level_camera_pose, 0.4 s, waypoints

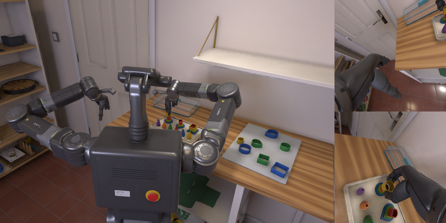R 25 678 1216, 0 100 0, -10 0 99, 29, tips 15 24 124, 24 68 125, 6 68 125, -10 43 56, -22 42 51. L -320 622 1091, 0 100 0, -8 0 -100, 96, tips 15 12 123, 21 -106 124, 4 -106 125, -13 -107 122, -28 -104 102. Base. Camera 758, 1 49 87, 100 -2 0
R506669554500600500490500599029t500500500i500500500m500500500r500500500l500500500 L420655523500600500492500400096t500500500i500500500m500500500r500500500l500500500 B500500500

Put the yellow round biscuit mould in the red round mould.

R507677554500600500490500599014t501513497i499494499m500494498r500499500 L420656523500600500492500400096
